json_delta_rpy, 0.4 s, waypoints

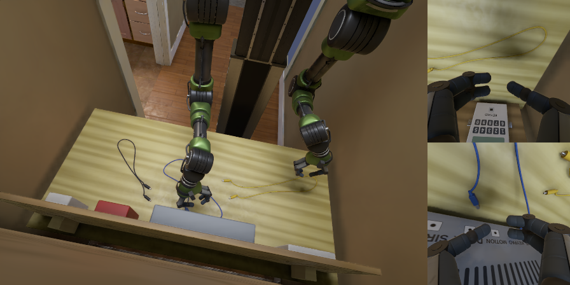R 532 -138 92, 20 34 -92, -55 81 18, 24, tips 0 -21 129, 12 20 130, -12 20 130. L 344 279 147, 24 0 -97, 0 100 0, 24, tips 0 21 130, 12 -20 131, -12 -20 131. Base. Camera 744 -123 955, -50 0 -87, -17 98 10

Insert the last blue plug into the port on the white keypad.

{"right": {"position": {"x": 2.4, "y": -28.7, "z": -31.2}, "rotation": {"roll": -17.5, "pitch": -4.8, "yaw": 19.1}, "thumb": {"thumb_x": 0.0, "thumb_y": 0.5, "thumb_z": 0.3}, "index": {"index_x": 0.0, "index_y": 0.1, "index_z": -0.6}, "middle": {"middle_x": 0.0, "middle_y": -0.6, "middle_z": -0.6}}, "left": {"position": {"x": 0.2, "y": -0.1, "z": 0.0}, "rotation": {"roll": 0.0, "pitch": -0.1, "yaw": 0.0}, "thumb": {"thumb_x": 0.0, "thumb_y": 0.2, "thumb_z": 0.1}, "index": {"index_x": 0.0, "index_y": -0.3, "index_z": 0.1}, "middle": {"middle_x": 0.0, "middle_y": -0.3, "middle_z": 0.1}}}
